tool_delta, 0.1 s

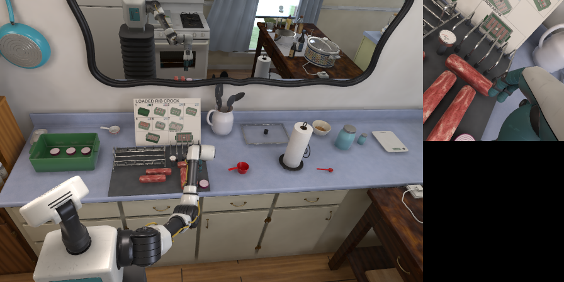R 18 1159 1096, 0 100 0, -19 0 98, 63, tips 15 8 124, 24 86 126, 6 86 125, -10 40 66, -22 39 60. Base. Camera 1312, 5 66 75, 100 -7 0

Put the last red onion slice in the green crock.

R500500500500500500499t500500500i500500500m500500500r500500500l500500500 B495490493
